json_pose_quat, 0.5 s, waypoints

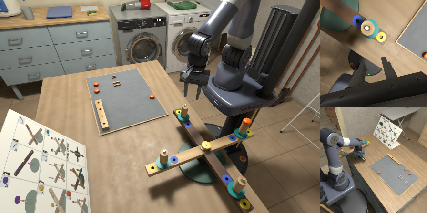R 353 121 156, 0 1 -100, 80 -61 -1, 40. Base. Camera 696 637 636, -26 -69 -67, -94 34 2
{"arm": {"position": [0.353, 0.121, 0.156], "rotation": [0.006, -0.896, -0.444, 0.000], "gripper": 0.040}, "base": [0.000, 0.000, 0.000]}

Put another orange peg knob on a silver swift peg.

{"arm": {"position": [0.438, -0.033, 0.085], "rotation": [-0.001, -0.984, -0.181, 0.001]}}
